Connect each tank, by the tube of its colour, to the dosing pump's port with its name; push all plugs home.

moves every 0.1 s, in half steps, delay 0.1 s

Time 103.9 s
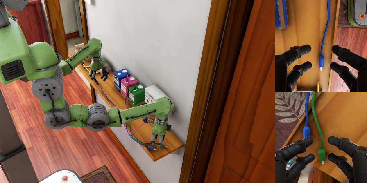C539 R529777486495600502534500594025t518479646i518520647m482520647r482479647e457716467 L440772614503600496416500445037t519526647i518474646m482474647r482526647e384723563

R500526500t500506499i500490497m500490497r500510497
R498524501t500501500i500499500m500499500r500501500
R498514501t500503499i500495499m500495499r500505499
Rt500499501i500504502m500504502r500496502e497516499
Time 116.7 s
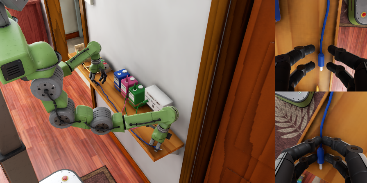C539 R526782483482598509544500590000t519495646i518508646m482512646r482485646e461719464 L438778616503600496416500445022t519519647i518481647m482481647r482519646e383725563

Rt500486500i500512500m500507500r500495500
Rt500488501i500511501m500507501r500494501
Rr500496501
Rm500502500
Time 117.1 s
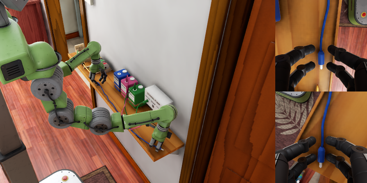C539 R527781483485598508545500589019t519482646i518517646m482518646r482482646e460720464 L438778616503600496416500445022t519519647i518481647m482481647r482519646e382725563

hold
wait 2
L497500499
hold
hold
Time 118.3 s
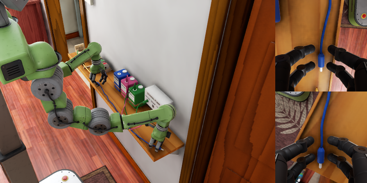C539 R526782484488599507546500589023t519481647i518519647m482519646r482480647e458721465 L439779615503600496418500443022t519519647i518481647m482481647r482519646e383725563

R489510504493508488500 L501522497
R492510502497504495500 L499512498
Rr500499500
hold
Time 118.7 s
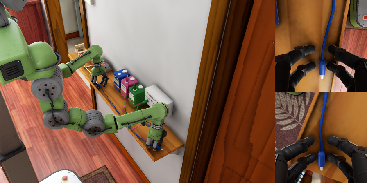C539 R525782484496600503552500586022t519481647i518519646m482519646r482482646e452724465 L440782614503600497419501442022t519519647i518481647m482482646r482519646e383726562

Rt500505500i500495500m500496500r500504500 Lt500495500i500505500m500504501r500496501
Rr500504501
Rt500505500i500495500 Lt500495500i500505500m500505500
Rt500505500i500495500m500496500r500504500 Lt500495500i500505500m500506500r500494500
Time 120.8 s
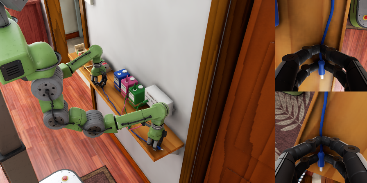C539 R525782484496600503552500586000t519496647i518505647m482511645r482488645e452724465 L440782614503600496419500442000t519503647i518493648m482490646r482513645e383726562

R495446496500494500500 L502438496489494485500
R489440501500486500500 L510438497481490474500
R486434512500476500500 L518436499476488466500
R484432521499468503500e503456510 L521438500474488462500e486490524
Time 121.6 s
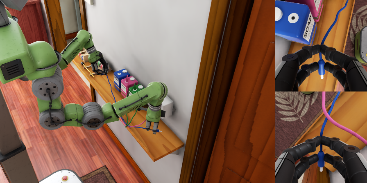C539 R520754490495600502521499598000t519496647i518505647m482511645r482488645e452715467 L449755612546584472432514428000t519503647i518493647m482490646r482513645e377721567

R477442532498464501500 L523446496474488462500
R479452535500464500500 L525454495473488460500
R481464539501466502500 L527464494473486460500
R482476540499466503500 L529472495473486460500
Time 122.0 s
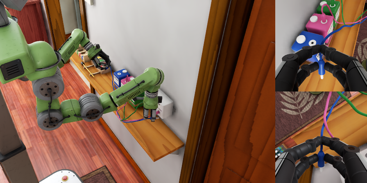C539 R516742497494600500494500600000t518496646i518505647m482511645r482488645e451704470 L455742611571560463444516419000t519503647i518494647m482490646r482513645e374721569

R483490542499466503500 L532480496474486462500
R483504547501466502500 L534490495475486461500
R486520547501464502500 L534500492474486459500
R488532548500464500500 L534508492473486460500
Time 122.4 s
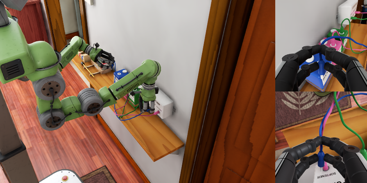C539 R512741507493600498468500595000t518496646i518505647m482511645r482488645e450700474 L463737610588529462457514411000t519503647i518493647m482490646r482513645e371725567

R491540549502466499500t500531478i500457465m500459472r500541472 L536512491474486462500
R495542544503468501500t500533475i500455461m500457468r500543468e502486520 L533510493476488463500e502512492
R497528527503480501500 L519508496484492477500e506512494
R498510508502494499500 L505504497
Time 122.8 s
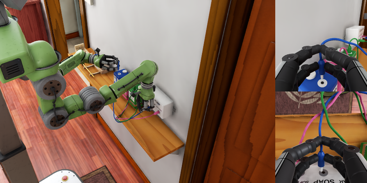C539 R511749518493600496445500584000t519496646i518505647m482511645r482488645e451701479 L471738609595498468468506405000t519503647i518494647m482490646r482513645e371729564

Rt500533476r500543469
hold
hold
hold
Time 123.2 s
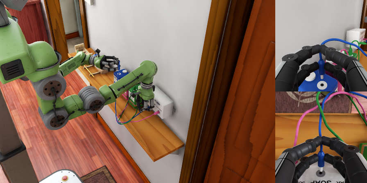C539 R511749518494600496445499583000t519497646i518505647m482511645r482488645e451701479 L471738609595496469469506405000t519503647i518493647m482490646r482513645e371730563

hold
R499504498
hold
hold
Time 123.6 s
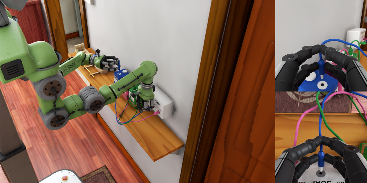C539 R511749518494600496445499583000t519497646i518505647m482511645r482488645e451701479 L472738609595496469469506405000t519503647i518493647m482490646r482513645e372730563

R499500498
hold
L499506498
R500502500498500501500 L499514498501498497500
R503500501498502504500 L499518498
R504500502498502504500 L499520498
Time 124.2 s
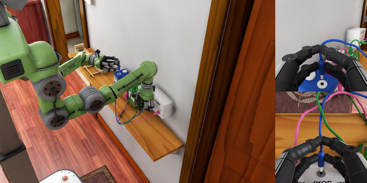C539 R511749518493600496445500583000t519497646i518505647m482511645r482488645e451701479 L471740609595496469469506405000t519503647i518493647m482490646r482513645e371731563

R506500503 L499518498
R507500505498500501500 L499518498
R509502504 L499514498
R509502504 L499512498
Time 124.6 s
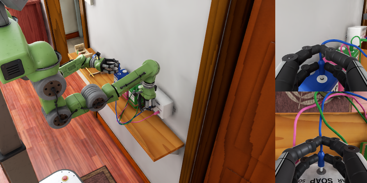C539 R513749519491599494446500584000t519497646i518505647m482511645r482488645e454699481 L472744609595495469470506405000t519503647i518493647m482490646r482513645e372731564

R510500506 L499514498
R510500506 L499518498
R514502508 L499522498
R514502508 L499524498
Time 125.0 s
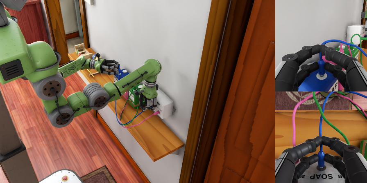C539 R514749520491599494446500584000t519497646i518505647m482511645r482488645e456698482 L471745608595495469470507405000t519503647i518493647m482490646r482512645e372731564

R517500509 L499530498
R519502510 L499534498
R518500511 L501532497
hold
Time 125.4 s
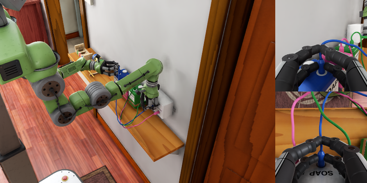C539 R516749521490599494446500584000t519497646i518505647m482511645r482488645e459698484 L471747609595494470470508405000t519503647i518493647m482490646r482511645e373730566

R518502511 Lt499467475i500546461m500543467r500460470
L507528496i500547460m500544466r500459469
R510502506 L507520496
R498502497 L508502498
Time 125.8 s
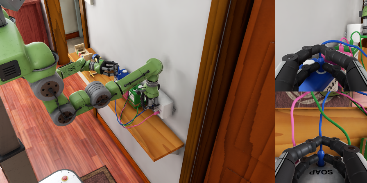C539 R516749521491599494446500584000t519497646i518505647m482510645r482488645e459698484 L470748609595493470470508405000t519503647i518493647m482491645r482510645e373730566

R492506493t499532477i500456463m500460471r500541471 L508494498499502503500
R492510493i500455463 L505494497
Rt500533476i500455461m500460469r500541469
hold
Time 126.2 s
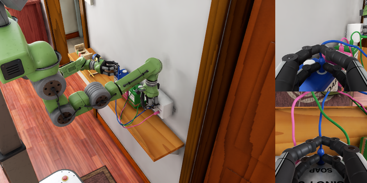C539 R516748521492600495446500584000t518496646i518505647m482508644r482490645e457698483 L471748609595495469469506405000t519503647i518493647m482492645r482511645e372731565

Rt500533476
R495510496t499529479i500459466m500463473r500538473 L505498497t499470478i500543465m500539471r500461473
R499510498t499512490i500478484m500479488r500522488 L505502497t499487490i500525483m500522487r500477488
R502510499t500490499i500505498m500502500r500500499 L504504495t499508498i500498496m500498499r500499499
R502510499t500483501i500517501m500511502r500491502 Lt499516500i500487499m500489501r500508501
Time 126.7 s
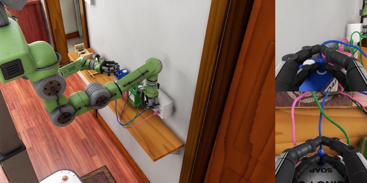C539 R516748521492600495446500584000t518496646i518505646m482508644r482490645e457698483 L471748609595495469469507405000t519503646i518494647m482492645r482511645e372731565

R497496495t500489501i500512502m500506502r500496502 L492498502t500507501i500493501m500496501r500502502
R490470487t500490501i500513502m500511503r500491503 L466484513t500508502i500490502m500492502r500508503
R496450470t500490500i500512500m500511501r500488501 L441470527t500509501i500490501m500490501r500510501
R510450446i500510500r500490500 L431464540t500511500i500489500m500489500r500511500
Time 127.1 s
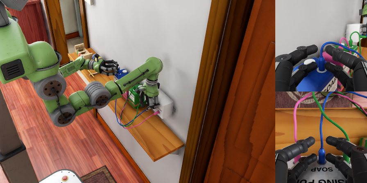C539 R516745520491599494446500584021t518481646i518518647m482517647r482484647e457696483 L468746610595495469469507405014t518515646i518485646m482484646r482515647e371731564

R526456432i500506500 L428464551m500493500
R538464430t500499500 L432466558
R544468429 L434466561
R546468428e529474479 L436466562
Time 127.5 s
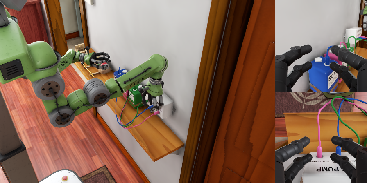C539 R521735507491599495446500584038t518473646i518527647m482526647r482474647e459689477 L452738621595495469470507405035t518525646i518475646m482475647r482526647e366729569

R533476444e525482483 L451472547
R515490473t500501501i500499500 L475486521
hold
Rt500501500
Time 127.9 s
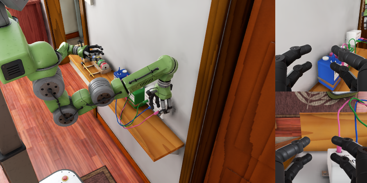C539 R529730496491599494446500584038t518473646i518527647m482526647r482474647e463686474 L442733631595495469469507405035t518526646i518474646m482474647r482526647e363726576

R497502499
hold
hold
L501502497
hold
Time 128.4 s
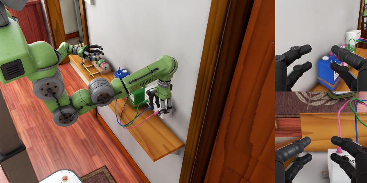C539 R528730496491599494446500584036t518474646i518526647m482526647r482474647e463686474 L442733631595495469469507405035t518526646i518474646m482474647r482526647e363726576

hold
hold
hold
hold
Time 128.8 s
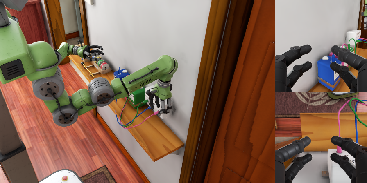C539 R528730496491599494446500584036t518474646i518526647m482526647r482474647e463686474 L442733631595495469469507405035t518526646i518474646m482474647r482526647e363726576

hold
hold
hold
hold
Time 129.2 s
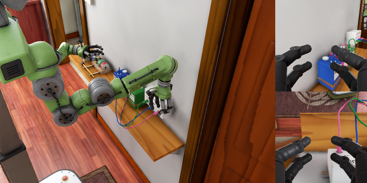C539 R528730496491599494446500584036t518474646i518526647m482526647r482474647e463686474 L442733631595495469469507405035t518526646i518474646m482474647r482526647e363726576

done
